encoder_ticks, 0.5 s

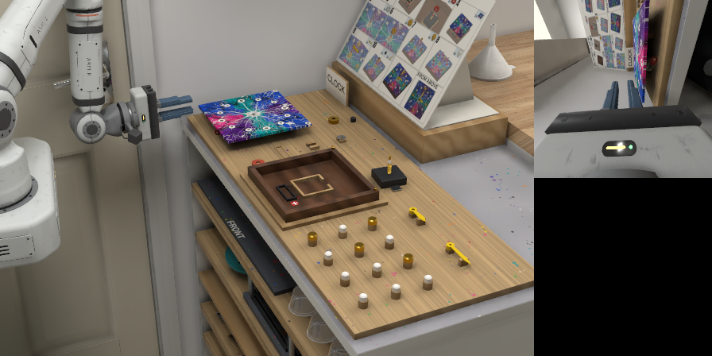R joints -54 56 134 46 -97 -83, 472 300 89, 99 16 0, 0 0 -100, 16. Torso joints 555. Base. Camera 234 -1494 952, 20 84 -51, 97 -24 -2
1432,2681,3571,2566,947,1098,16,555,0,0,2048

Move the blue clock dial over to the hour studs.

1488,2764,3462,2508,960,1075,16,555,0,0,2048
